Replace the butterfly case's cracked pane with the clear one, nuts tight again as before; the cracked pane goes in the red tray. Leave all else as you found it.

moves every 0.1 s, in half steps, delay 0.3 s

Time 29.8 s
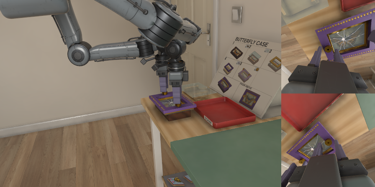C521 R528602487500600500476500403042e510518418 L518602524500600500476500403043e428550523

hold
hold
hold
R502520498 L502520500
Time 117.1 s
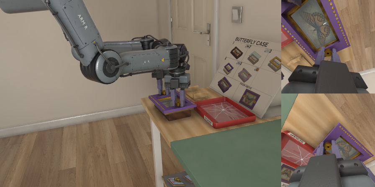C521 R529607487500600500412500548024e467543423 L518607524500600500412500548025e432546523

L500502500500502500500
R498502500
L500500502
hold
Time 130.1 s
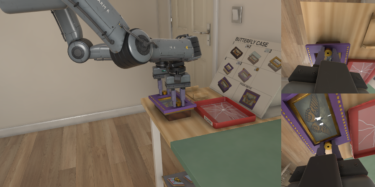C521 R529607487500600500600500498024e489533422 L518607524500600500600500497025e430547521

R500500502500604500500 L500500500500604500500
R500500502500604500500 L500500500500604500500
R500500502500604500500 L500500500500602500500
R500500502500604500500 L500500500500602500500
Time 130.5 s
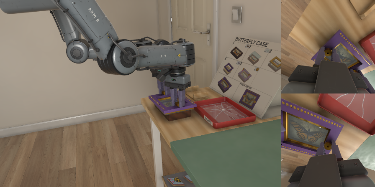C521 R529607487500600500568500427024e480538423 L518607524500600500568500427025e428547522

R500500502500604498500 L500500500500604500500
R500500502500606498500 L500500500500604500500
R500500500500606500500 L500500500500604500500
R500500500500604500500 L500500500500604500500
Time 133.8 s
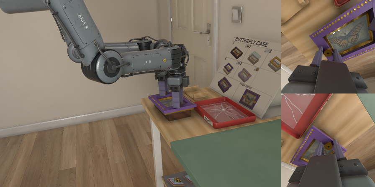C521 R529607487500600500469500405035e468543422 L518607524499600499468499405036e428547522

R500500500500394500500 L502500500502394500500
R502500498500396500500 L502500500500396500500
R500500500500394500500 L500500500500394500500
R500498502500394502500 L500500500500394500500
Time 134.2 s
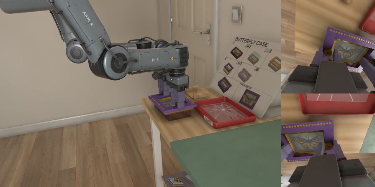C521 R529607487500600500548500412035e473540423 L518607524500600500547500412036e427547522

R500500500500396502500e553474499 L500500500500396500500
R500500500500396500500 L500500500500396500500
R500500498500394500500 L500500500500394500500
R500500500500394500500 L500500500500394500500
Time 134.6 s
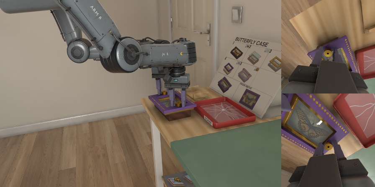C521 R529607487500600500597500474035e482537423 L518607524500600499597500474036e429546521

R500500500500394500500 L500500500500394502500
R500500500500394502500 L500500500500394502500
R500500500500394500500 L500498500502394500500
R500498502500402500500 L500500500502402500500
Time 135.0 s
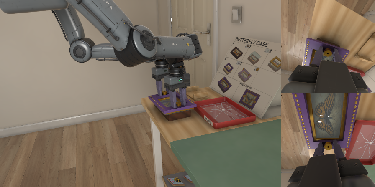C521 R529607487501600500585499552035e492531421 L518607524501600499585500552036e432546520

R498500500500440500500 L500500500500440502500e513494494
R502500500500480500500 L500500500500480502500
hold
R500498502500500500464 L500500500500502500464
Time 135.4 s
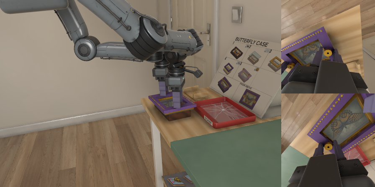C521 R529607487500600500527500596035e500526420 L518607524501600500527500596036e438544517

R500498500
hold
hold
hold
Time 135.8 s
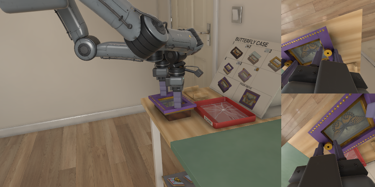C521 R529607487500600500523500597035e500525420 L518607524500600500524500597036e439544517

hold
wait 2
R500500500500544500500 L500500500500542500500
R500500500500588500500 L500500500500586500500
R500500502500602500500 L500500502500602500500
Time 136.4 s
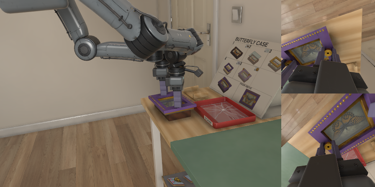C521 R529607487500600500523500597025e500525420 L518607524500600500524500597025e439544517

R500500502500604500500 L500500502500604500500
R500500500500604500500 L500500500500604500500
R500500500500602500500 L498500500500604500500
R500500500500602500500 L498500500498602500500
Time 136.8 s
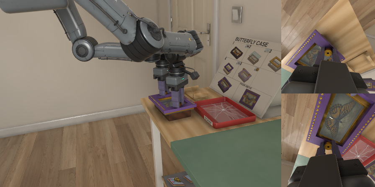C521 R529607487500600500569500573025e497528420 L518607524500600500569500573025e435545520

R500500502500602500500 L500500502498602500500
R500500502500602500500 L500500502500602500500
R500500502500602500500 L500500500500602498500
R500500500500602500500 L500500500500602500500
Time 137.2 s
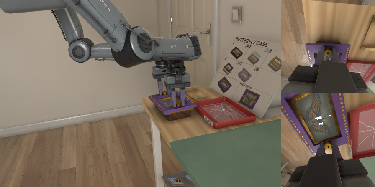C521 R529607487500600499600500502025e490532422 L518607524500600500600500502025e430546521

R500500500500602498500 L500500500500602500500
R500500500500604498500 L500500500500602500500
R500500502500602498500 L500500500500602500500
R500500502500602500500 L500500500500604500500
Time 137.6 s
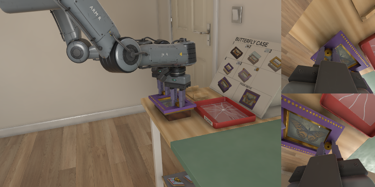C521 R529607487499600499572500431025e480537423 L518607524500600500572500431025e428547522

R500500502500602500500 L500500500500604500500
R500500502500602498500 L500500500500602500500
R500500502500602498500 L500500500500602500500
R500500502500602498500 L500500500500602500500
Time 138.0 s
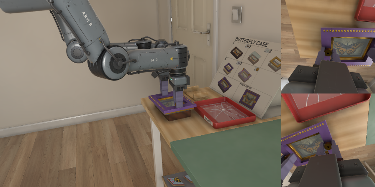C521 R529607487499600500502500400025e472541423 L518607524500600500502500400025e428547522

R500500502500600498500 L500500500500600500500
R500500502500590500500 L500500500500592500500
R500500502500580500500 L500500500500580500500
R500500502500570500500 L500500500500570500500
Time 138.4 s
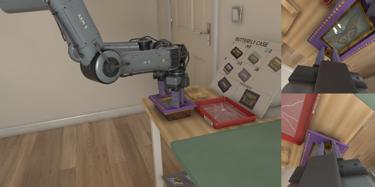C521 R529607487500600500430500428025e467543423 L518607524500600500430500428025e429546523

R500500502500562498500 L500500500500562500500
R502500502500554498500 L500500500500554500500
R502500500500546500500 L500500500500548502500
R502500500500542500500 L500500500500542502500
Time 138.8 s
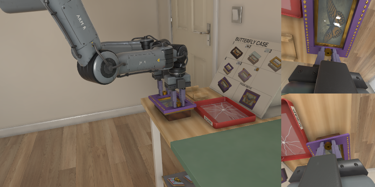C521 R529607487500600500403500477025e465543423 L518607524500600500403500477025e432546524

R502500500500536500500 L500500500500536500500
R502500500500522500500 L498502500500522500500
hold
hold
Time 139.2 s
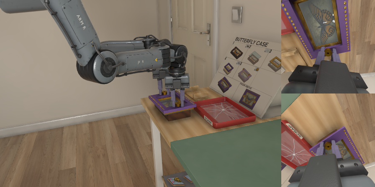C521 R528607487500600500401500516024e464543424 L518607524500600500401500516025e435545525

R502500500500502498526 L498502500500502500526
hold
hold
hold
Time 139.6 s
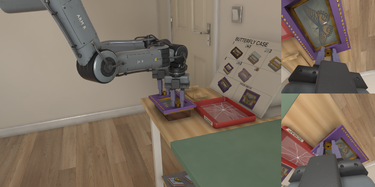C521 R528607487499600500404499529024e464543425 L518607524500600500404500528025e435545525

hold
hold
R500498500500500500520 L500494500500500500520
R500480500 L500476500
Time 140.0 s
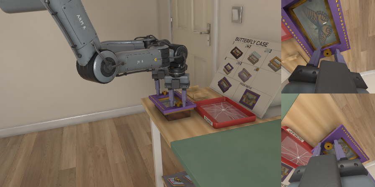C521 R529607487500600500404500529047e464543425 L518607524500600500404500529051e435545525

R498458498500498500500 L500458500
R496440487503494496500 L493442505501494496500
R494434477504488491500 L481436513500488490500
R488450465506482487500 L468450523499482486500
